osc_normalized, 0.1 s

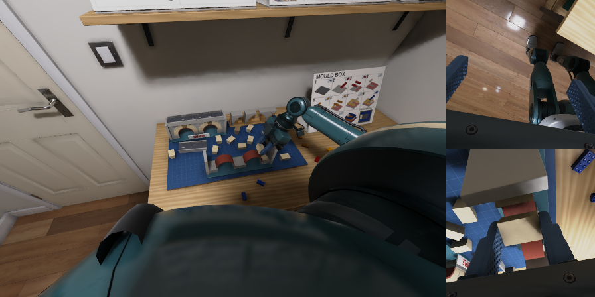R 386 -354 934, 12 42 -90, -96 26 0, 39. L 300 301 1193, 0 0 -100, 0 -100 0, 110. Base. Head -26 50. Camera 98 -34 1409, 57 -28 -77, -44 -90 0

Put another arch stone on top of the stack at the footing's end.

[0.000, 0.000, -0.016, -0.006, 0.003, 0.000, 0.36, 0.000, 0.000, 0.000, 0.000, 0.000, 0.000, -1.00, 0.000, 0.000, 0.000, 0.000, 0.000]
